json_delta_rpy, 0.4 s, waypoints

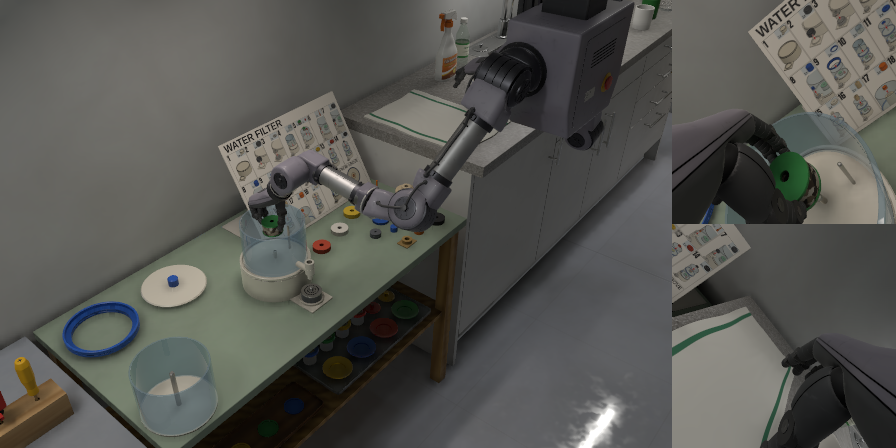R 443 -350 315, 19 -25 -95, 98 7 18, 96, tips 15 -12 123, 26 105 124, 5 106 125, -16 106 122, -40 102 103. L 529 499 202, 0 -1 -100, -100 0 0, 47, tips 15 -15 124, 23 -78 125, 5 -77 125, -12 -43 56, -28 -40 51. Base. Camera -629 1502 1245, 56 -60 -57, -75 -66 -3

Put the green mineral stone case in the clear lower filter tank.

{"right": {"position": {"x": 0.1, "y": -0.2, "z": 0.1}}, "left": {"position": {"x": -0.5, "y": -0.7, "z": -56.6}, "rotation": {"roll": 0.2, "pitch": -0.2, "yaw": 0.1}, "grip": 0.34, "thumb": {"thumb_x": 2.9, "thumb_y": -28.7, "thumb_z": -6.9}, "index": {"index_x": -1.0, "index_y": 15.0, "index_z": -2.8}, "middle": {"middle_x": 0.0, "middle_y": 14.5, "middle_z": -3.8}, "ring": {"ring_x": 0.1, "ring_y": 0.4, "ring_z": 0.3}, "little": {"little_x": 0.2, "little_y": -0.1, "little_z": 0.0}}, "base": {"forward": 0.1, "left": 0.1, "turn_left": 0.0}}
